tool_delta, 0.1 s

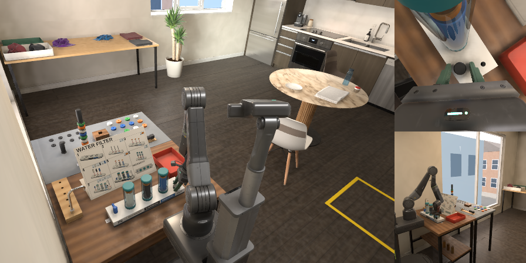R -40 1080 1029, -42 91 -6, -14 0 99, 44. Base. Camera 1141, 4 56 83, 100 -8 0

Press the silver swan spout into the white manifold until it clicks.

R502500495500500500500 B500500500
